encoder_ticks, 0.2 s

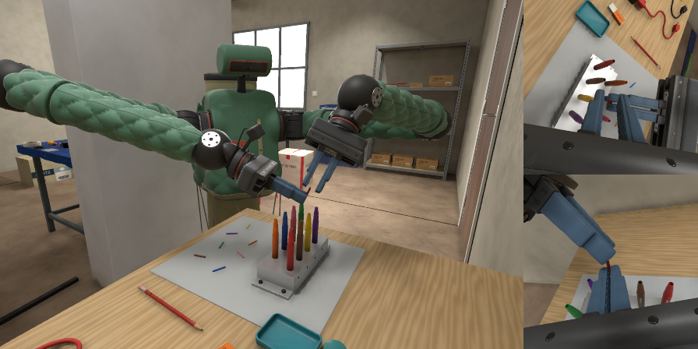R joints 118 51 -121 120 -123 11 47, 774 -80 938, 54 74 -40, 81 -59 0, 3. L joints 95 34 -82 104 97 -62 41, 788 -59 967, 20 -58 -79, -54 -74 40, 18. Torso joints 451. Camera 1258 -334 1136, -91 32 -27, 33 94 0
3396,2631,668,3416,648,2178,2579,3,3134,2433,1117,3226,3151,1345,2511,18,451

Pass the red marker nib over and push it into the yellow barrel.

3389,2629,676,3415,645,2182,2582,0,3134,2434,1118,3226,3152,1344,2511,18,451
